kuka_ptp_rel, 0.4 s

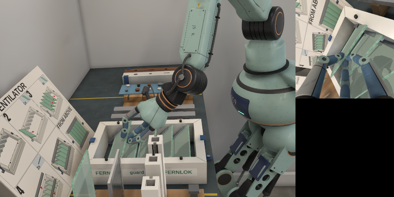R joints -38 38 106 -94 42 -43, 537 250 82, 70 -23 -67, -64 21 -74, 0, tips 0 -9 147, 5 5 146, -6 5 146. Torso joints 265. Base. Camera 617 1056 586, -17 -89 -43, -97 22 -8

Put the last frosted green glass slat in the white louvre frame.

PTP_REL {A1 1.29, A2 2.11, A3 -1.83, A4 -1.44, A5 -0.73, A6 0.54}
GRIP(6.8)
SET_thumb({thumb_x 0.0, thumb_y -26.6, thumb_z 14.3})
SET_index({index_x 27.9, index_y 16.8, index_z 19.8})
SET_middle({middle_x -23.9, middle_y 18.4, middle_z 17.4})
